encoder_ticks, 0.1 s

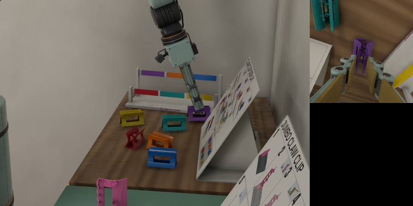R joints 39 49 107 -60 14 94, 641 -596 854, 8 -35 -93, 97 24 0, 25. Torso joints 160. Camera -1140 -656 1386, 95 11 -29, 12 -99 1
2497,2605,3263,1367,2211,3119,25,160

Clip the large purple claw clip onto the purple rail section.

2497,2607,3262,1366,2211,3119,24,160
